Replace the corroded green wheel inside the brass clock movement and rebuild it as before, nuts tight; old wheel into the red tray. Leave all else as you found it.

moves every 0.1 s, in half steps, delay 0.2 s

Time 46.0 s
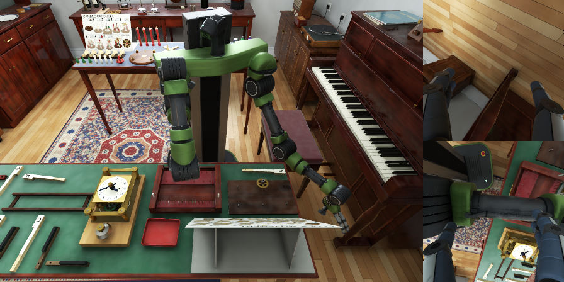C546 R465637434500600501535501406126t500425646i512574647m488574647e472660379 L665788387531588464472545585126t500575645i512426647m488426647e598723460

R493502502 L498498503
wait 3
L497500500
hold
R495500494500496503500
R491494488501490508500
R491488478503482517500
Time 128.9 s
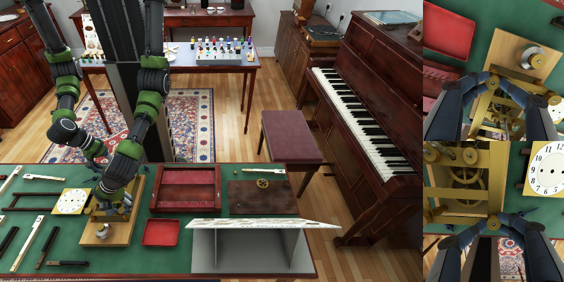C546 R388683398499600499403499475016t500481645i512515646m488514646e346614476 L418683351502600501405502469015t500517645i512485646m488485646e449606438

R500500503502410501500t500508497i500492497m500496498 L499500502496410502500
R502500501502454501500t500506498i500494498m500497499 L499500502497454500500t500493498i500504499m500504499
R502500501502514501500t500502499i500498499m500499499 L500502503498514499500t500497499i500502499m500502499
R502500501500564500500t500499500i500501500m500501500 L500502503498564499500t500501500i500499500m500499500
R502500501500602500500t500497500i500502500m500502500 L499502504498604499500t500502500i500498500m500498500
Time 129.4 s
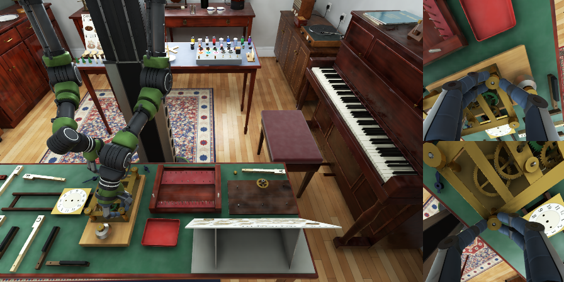C546 R388683398500600500446500416015t500482644i512515647m488515646e350613464 L418683350500600501453500412015t500517645i512485646m488485646e448609448

R502500501500624500500t500497500i500503500m500502500 L498502503499628502500t500503500i500497500m500496500
R502502501500636500500i500502500 L499500502499640502500m500497500
R502502501498642499500 L497500500499646502500
R502500501498644499500t500501500 L498498499499650502500
R500500500498646499500 L497498500500650503500i500498500
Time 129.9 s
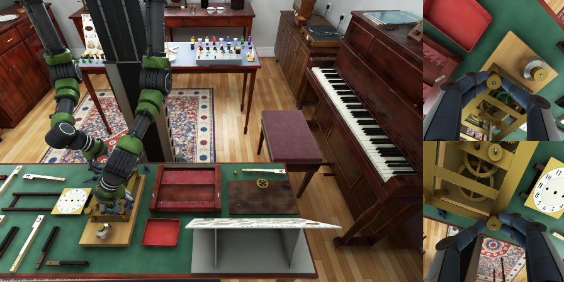C546 R388683398499600500407499464022t500479645i512518647m488518646e346614473 L418683351501600501410502457022t500522646i512483646m488482646e449607441

R500500500497640498500i500503500m500502500 L499498502500644503500i500498500m500499500
R500500500497632498500t500500501 L499498502502636504500i500498500
R502500501497616498500t500502501i500495500m500497501 L500498503502622501500t500496500i500504500m500503500
R503500500497582498500t500503501i500495500 L500498503502586501500t500495500m500504500
R504500501497546498500t500499500i500495500
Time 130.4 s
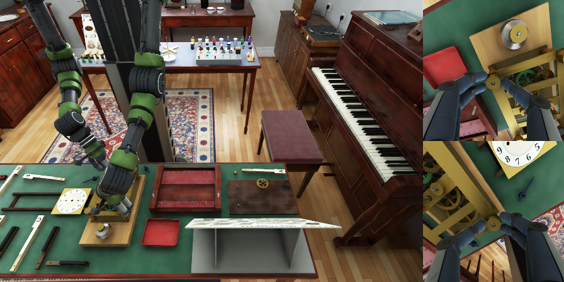C546 R388683398498600501418498557023t500479645i512520647m488519646e341613486 L418683351501600499415501553024t500521645i512480646m488480646e447596421

Rt500499500 Lt500501500i500505500m500501500
R503500502498498499500t500504499i500497499m500496499 L500500503500498500500t500497499i500502499m500501499
R503502502500464500500t500509497i500494497m500494497 L499500502500462500500t500493497i500505498m500504498
R503502502500430500500t500511496i500492497m500492497 L500502500500426500500t500489496i500507497m500507498
R503502502500398500500t500508497i500493497m500493497 L500502500500394500500t500494498i500505498m500506499
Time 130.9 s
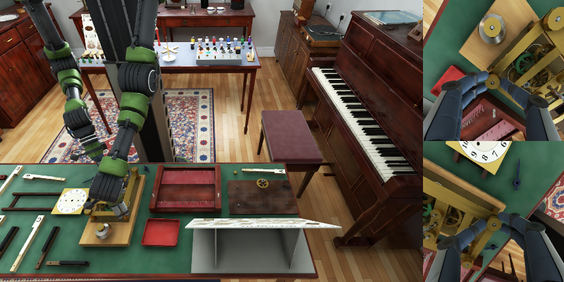C546 R388683398500600500443500582020t500480646i512516647m488517647e339613488 L418683351500600499440500580019t500519646i512483647m488482647e444589413

R502500504498376499500t500506498i500495498m500496498 L500500500500374500500
R502500504498364499500t500507498i500494498m500496498 L500500500500362500500t500494498i500504499
R503500502500356497500m500496499 L500500500499354502500t500492497i500505498m500505498
R502500501500354497500t500509497i500493498 L502500501499352502500t500491497i500506498m500506498
R502500501501354498500m500496499 L502500501498350503500i500505498
